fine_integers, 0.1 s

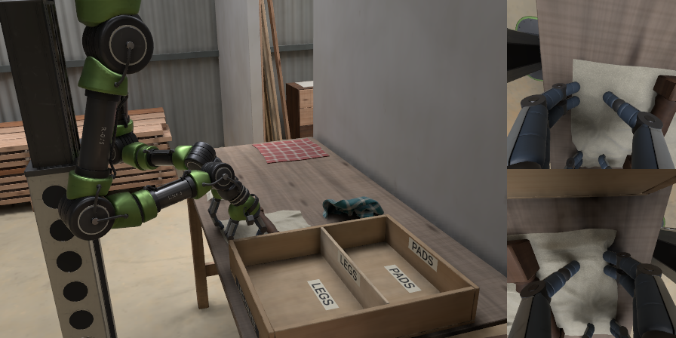R 354 -136 17, 0 0 -100, -100 -6 0, 33, tips 0 -26 145, 12 25 147, -12 25 146. L 336 23 18, 0 0 -100, 100 4 0, 33, tips 0 25 145, 12 -25 147, -12 -24 146. Base. Camera 96 -1283 685, 23 91 -35, 96 -26 -4
35444,-13602,1746,-22874,21499,30,3318,0,-2561,14540,1152,2459,14673,-1151,2474,14648,33578,2254,1770,-21805,-22615,-1,3275,0,2545,14532,1151,-2475,14670,-1152,-2405,14605,0,0,0

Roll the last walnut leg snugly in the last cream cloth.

35461,-13614,1631,-22868,21498,9,3317,0,-2569,14536,1152,2448,14689,-1151,2418,14655,33636,2221,1471,-21803,-22613,2,3298,0,2552,14511,1151,-2491,14598,-1152,-2438,14612,3,-4,-2
